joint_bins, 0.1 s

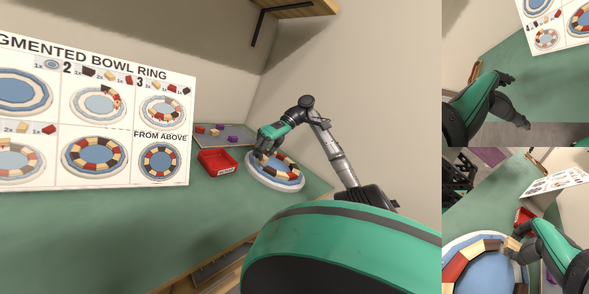R joints -37 68 87 87 116 -114 -73, 311 -564 68, 0 1 -100, 44 90 1, 21, tips 14 29 124, 23 65 125, 6 65 125, -10 43 55, -22 42 51. L joints 95 51 -41 137 73 -115 69, 433 148 124, 0 0 -100, -100 0 0, 96, tips 15 12 123, 21 -106 124, 4 -106 125, -13 -107 122, -28 -104 102. Torso joints 111. Base. Head -52 18. Camera 200 -74 314, 45 -75 -48, -75 -61 25

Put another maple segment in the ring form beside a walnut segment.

128 126 126 129 127 129 126 18 128 128 128 128 128 128 128 128 128 128 128 128 128 128 128 128 128 128 128 128 128 128 255 128 128 128 128 128 128 128 128 128 128 128 128 128 128 128 128 128 128 128 128 128
